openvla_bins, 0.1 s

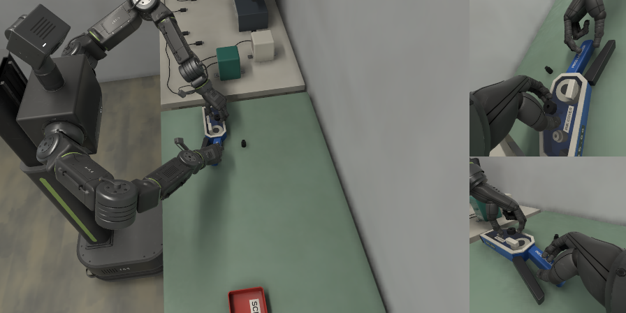R -87 -23 1315, -13 -3 99, 94 -33 11, 22, tips 13 22 105, 20 56 105, 5 57 105, -9 33 56, -18 33 50. L -68 -148 1399, 4 58 81, -84 -42 34, 36, tips 13 -15 104, 20 -63 105, 6 -64 106, -8 -34 55, -18 -33 50. Base. Camera 1080, -6 -60 -80

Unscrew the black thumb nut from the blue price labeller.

128 128 128 128 128 128 70 128 128 128 128 128 128 128 128 128 128 128 128 128 128 128 128 128 128 129 147 153 114 128 128 128 128 128 128 128 128 128 128 128 128 128 128 128 128 128 128
